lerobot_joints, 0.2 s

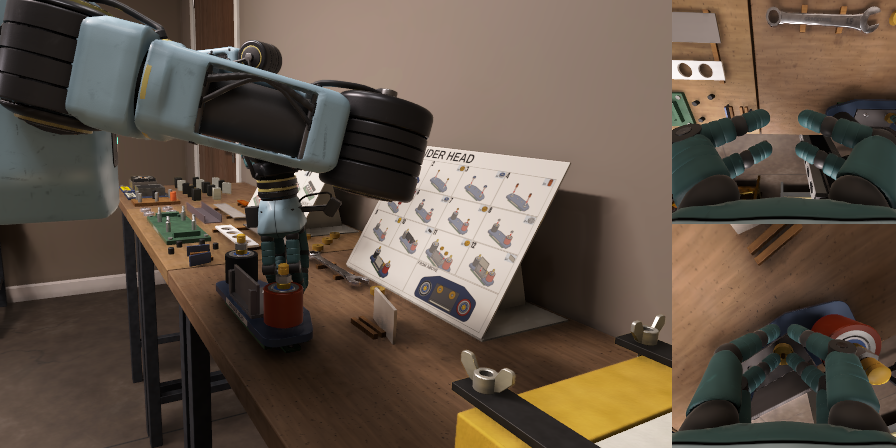R joints 76 25 -91 118 -111 94 37, 361 -39 73, 11 -7 -99, -56 -83 0, 7, tips 19 -11 131, 19 11 131, -19 10 131, -19 -12 131. L joints 106 66 -96 116 -81 94 -39, 423 261 206, 0 -1 -100, 2 -100 1, 24, tips 19 20 109, 19 -20 109, -19 -19 109, -19 20 109. Torso joints 736. Base. Camera 62 -745 334, 46 86 -21, 88 -47 3
{"right_j1.pos": 76.0, "right_j2.pos": 25.5, "right_j3.pos": -90.9, "right_j4.pos": 118.1, "right_j5.pos": -110.6, "right_j6.pos": 94.4, "right_j7.pos": 36.6, "right_grip.pos": 6, "right_thumb_x.pos": 18.7, "right_thumb_y.pos": -11.4, "right_thumb_z.pos": 131.2, "right_index_x.pos": 18.6, "right_index_y.pos": 11.5, "right_index_z.pos": 130.8, "right_middle_x.pos": -18.6, "right_middle_y.pos": 10.0, "right_middle_z.pos": 131.3, "right_ring_x.pos": -18.6, "right_ring_y.pos": -11.8, "right_ring_z.pos": 131.2, "left_j1.pos": 105.6, "left_j2.pos": 66.0, "left_j3.pos": -96.1, "left_j4.pos": 115.7, "left_j5.pos": -80.6, "left_j6.pos": 94.2, "left_j7.pos": -39.3, "left_grip.pos": 21, "left_thumb_x.pos": 18.6, "left_thumb_y.pos": 19.9, "left_thumb_z.pos": 109.2, "left_index_x.pos": 18.6, "left_index_y.pos": -20.0, "left_index_z.pos": 109.4, "left_middle_x.pos": -18.6, "left_middle_y.pos": -19.5, "left_middle_z.pos": 109.1, "left_ring_x.pos": -18.6, "left_ring_y.pos": 19.5, "left_ring_z.pos": 109.3, "t1.pos": 735.6, "forward.pos": 0.0, "left.pos": 0.0, "turn_left.pos": 0.0}

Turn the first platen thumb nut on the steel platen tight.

{"right_j1.pos": 77.5, "right_j2.pos": 25.6, "right_j3.pos": -92.0, "right_j4.pos": 119.5, "right_j5.pos": -111.5, "right_j6.pos": 93.1, "right_j7.pos": 27.2, "right_grip.pos": 6, "right_thumb_x.pos": 19.1, "right_thumb_y.pos": -11.7, "right_thumb_z.pos": 131.0, "right_index_x.pos": 18.6, "right_index_y.pos": 11.7, "right_index_z.pos": 130.9, "right_middle_x.pos": -18.6, "right_middle_y.pos": 13.0, "right_middle_z.pos": 132.3, "right_ring_x.pos": -18.6, "right_ring_y.pos": -12.5, "right_ring_z.pos": 131.9, "left_j1.pos": 105.6, "left_j2.pos": 66.0, "left_j3.pos": -96.1, "left_j4.pos": 115.8, "left_j5.pos": -80.6, "left_j6.pos": 94.2, "left_j7.pos": -39.3, "left_grip.pos": 21, "left_thumb_x.pos": 18.6, "left_thumb_y.pos": 20.1, "left_thumb_z.pos": 109.2, "left_index_x.pos": 18.6, "left_index_y.pos": -20.2, "left_index_z.pos": 109.3, "left_middle_x.pos": -18.6, "left_middle_y.pos": -19.4, "left_middle_z.pos": 109.2, "left_ring_x.pos": -18.6, "left_ring_y.pos": 19.5, "left_ring_z.pos": 109.4, "t1.pos": 735.7, "forward.pos": 0.0, "left.pos": 0.0, "turn_left.pos": 0.0}
